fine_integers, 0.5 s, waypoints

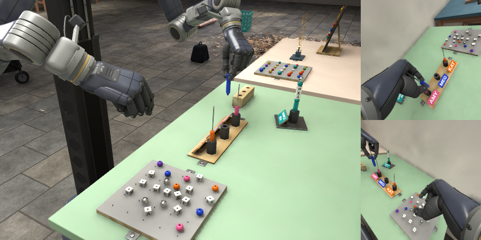R 449 -341 204, -1 41 -91, 92 35 15, 18, tips 15 24 125, 15 70 126, 6 43 75, -10 40 66, -22 39 60. L 495 51 172, -10 -16 -98, -86 51 0, 3, tips 16 -33 124, 16 -56 126, 7 -45 62, -10 -43 56, -22 -42 51. Base. Camera 824 -792 487, -45 76 -47, 86 51 0
44909,-34080,20374,-15835,-23727,-5045,1764,1521,2388,12487,1508,6973,12571,630,4332,7468,-970,4031,6610,-2151,3904,5964,49490,5127,17150,14791,-25799,1352,259,1553,-3294,12423,1602,-5588,12554,671,-4518,6246,-1005,-4335,5570,-2201,-4213,5101,0,0,0

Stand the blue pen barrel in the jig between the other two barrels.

44905,-34112,20361,-15833,-23726,-5048,1791,1535,2364,12489,1482,7004,12572,625,4329,7476,-975,4018,6677,-2047,3907,5970,52085,-1812,11846,14671,-25859,1462,0,1592,-4092,12173,1705,-4757,12262,664,-4477,6311,-1033,-4275,5581,-2145,-4171,5106,8,-1,0
